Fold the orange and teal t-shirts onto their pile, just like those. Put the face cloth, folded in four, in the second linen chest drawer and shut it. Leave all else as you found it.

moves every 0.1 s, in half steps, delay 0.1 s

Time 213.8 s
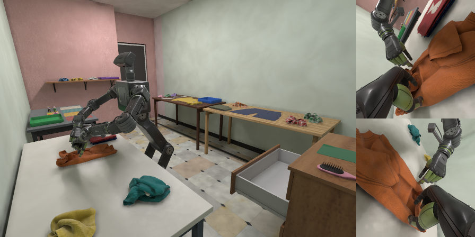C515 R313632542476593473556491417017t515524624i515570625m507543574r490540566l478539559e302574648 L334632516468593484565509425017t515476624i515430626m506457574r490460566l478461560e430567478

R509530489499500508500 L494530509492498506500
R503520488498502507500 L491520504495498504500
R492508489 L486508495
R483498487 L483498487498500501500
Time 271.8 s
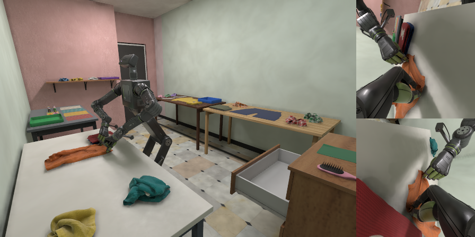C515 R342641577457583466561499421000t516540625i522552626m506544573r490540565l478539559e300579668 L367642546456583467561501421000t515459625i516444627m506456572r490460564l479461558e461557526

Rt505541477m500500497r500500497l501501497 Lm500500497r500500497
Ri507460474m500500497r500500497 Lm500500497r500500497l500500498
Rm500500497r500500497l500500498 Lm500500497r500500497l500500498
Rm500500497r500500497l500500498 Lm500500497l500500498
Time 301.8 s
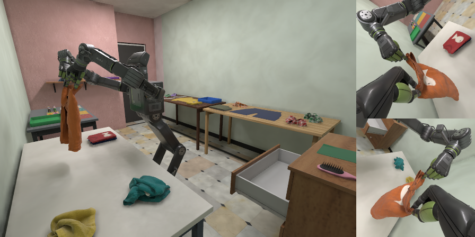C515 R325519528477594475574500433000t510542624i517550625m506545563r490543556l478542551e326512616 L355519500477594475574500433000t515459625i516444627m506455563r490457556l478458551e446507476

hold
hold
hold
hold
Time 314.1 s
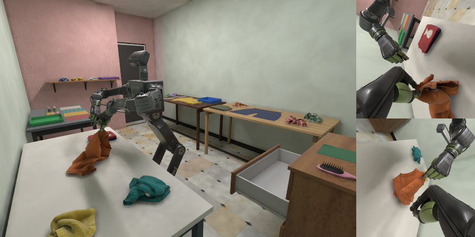C515 R345593553465588469566500425000t509544623i521547624m506543574r490541566l478539559e324549657 L372593523465588469566500425000t515459625i516444627m506455563r490457556l478458551e460538468

hold
hold
Rt502506498i501495498
Rt504523490i504477489m500500497r500500498l501501498
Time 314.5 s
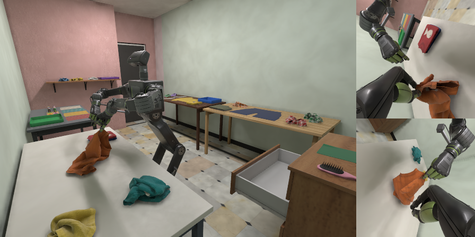C515 R345593553465588469566500425000t510542624i520552626m506543574r490541566l478539559e324549657 L372593523465588469566500425000t515459625i516444627m506455563r490457556l478458551e460538468

Ri503478489r500500497
Rt503497501i501505501l500500498
Rt504491504m501500500r499500500
Rt505507498i504498499m500500497r500500497l500500498
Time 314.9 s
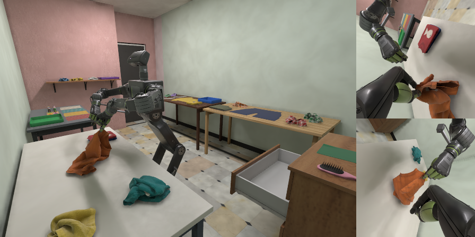C515 R345593553465588469566500425000t508549621i519541621m506544571r490541563l479539557e324549657 L372593523465588469566500425000t515459625i516444627m506455563r490457556l478458551e460538468

Rt504501500i503502501m500500497l501501498
Rt502497501i499504502m500500497l501501498
Rt501495502m500500497r500501498l500501498
hold
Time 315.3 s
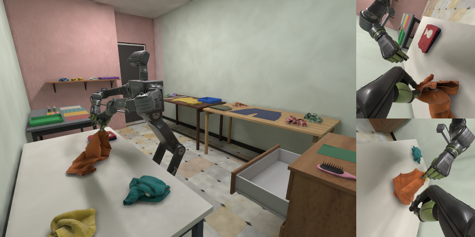C515 R345593553465588469566500425000t510549621i522546624m506544568r490541560l479540555e324549657 L372593523465588469566500425000t515459625i516444627m506455563r490457556l478458551e460538468

Rm500500499
Rm500500501r500500501l500500501
Rt502498501
hold
hold
hold
Ri501502501
hold
Rl501499500
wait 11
Rt500497501i501503501m500500501
Rt499487503i500514503m500499508r499499502
Rt499472505i501532505m499503529r500496518l502496508
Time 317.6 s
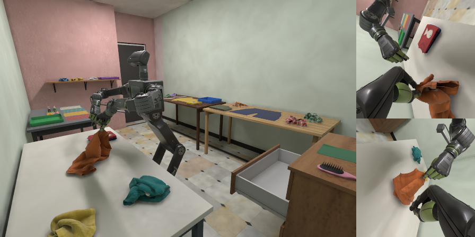C515 R345593553465588469566500425000t510548622i522547624m506544568r490541560l479540555e324549657 L372593523465588469566500425000t515459625i516444627m506455563r490457556l478458551e460538468

Rt501456503i501550500m498534551r497516551l501500533
Rt503455498i502544496m498561546r495550558l497527551
Rt504467496i500527495m499556524r496568537l489562539
Rt503482496r500549510l490560514
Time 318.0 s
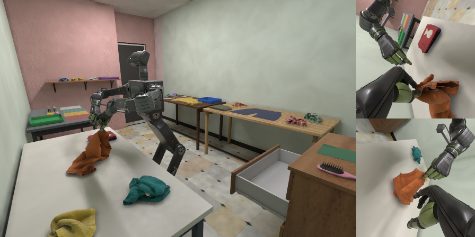C515 R345593553465588469566500425065t510505626i523596627m504574621r488555612l479540591e324549657 L372593523465588469566500425000t515459625i516444627m506455563r490457556l478458551e460538468

Rm500510499l498534496
Rt501497499i499500500r501507499l501511495
Rt501499500m500502500l501507496
Ri499500500r500502499
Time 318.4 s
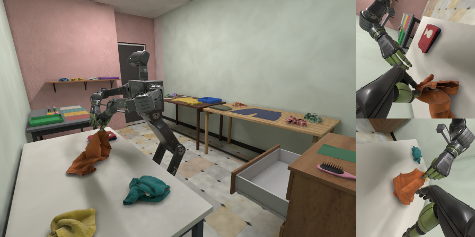C515 R345593553465588469566500425096t513487623i523606624m504605625r487605622l472599605e324549657 L372593523465588469566500425000t515459625i516444627m506455563r490457556l478458551e460538468

hold
R501500502500502500500t501509502i499496501m500494500r500496500l500495502 L503498500
R506502498500508497500t501512502i499488501m500487500r500488500l500490505 L511502495
R512504499498514494500t501514501i499486501m500487500r500488500l500489505 L519506489502500499500
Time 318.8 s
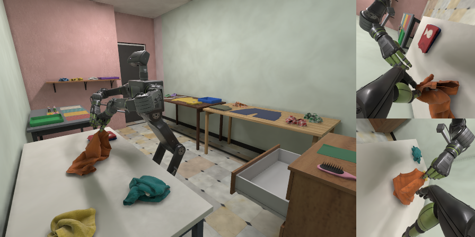C515 R345593553465588469566500425096t514489623i522605625m504605625r487606622l472601604e324549657 L372593523465588469566500425000t515459625i516444627m506455563r490457556l478458551e460538468

R516504498497520492500t500512500i500488500m500488500r500489500l500488502 L527510486503502498500
R518504497499522491500t500510500i500489500m500488500r500488500l500488501 L530512483503502498500
R519506496499524491500t500512500i500489500m500488500r500488500l500489500 L533516481503502498500
R519508496499526491500t500512500i500489500m500488500r500488500l500496500 L535516480503502498500
